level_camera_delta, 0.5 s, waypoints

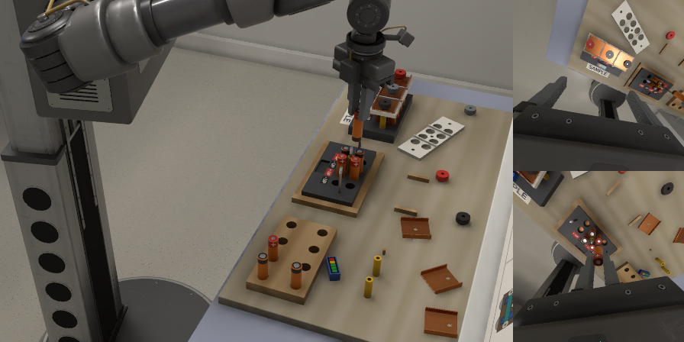R 187 751 1193, -1 100 0, 62 0 -78, 17. L 258 672 1474, 0 100 0, -16 0 -99, 110. Base. Camera 949, 0 60 80, 100 1 0

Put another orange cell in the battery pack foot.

R522576552500500500495 L500500500 B500500500
